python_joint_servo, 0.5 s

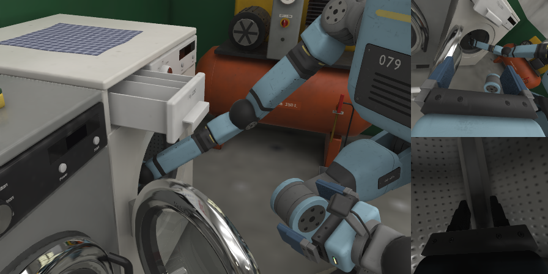R joints 24 28 -16 35 -37 -59 -127, 553 -744 314, 8 -89 -45, -49 -43 76, 42. L joints 18 34 -30 119 -83 48 -24, 488 100 723, 17 -98 -14, -88 -21 43, 94. Torso joints 23. Camera 872 441 1112, -43 -77 -47, -88 46 4
right.servo_j([0.423, 0.497, -0.284, 0.604, -0.642, -1.024, -2.224])
right.gripper.move(0.042)
left.servo_j([0.312, 0.601, -0.516, 2.073, -1.456, 0.830, -0.420])
left.gripper.move(0.094)
torso.move(0.023)

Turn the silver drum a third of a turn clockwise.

right.servo_j([0.470, 0.441, -0.234, 0.509, -0.562, -0.760, -2.060])
right.gripper.move(0.033)
left.servo_j([0.314, 0.600, -0.517, 2.073, -1.457, 0.830, -0.418])
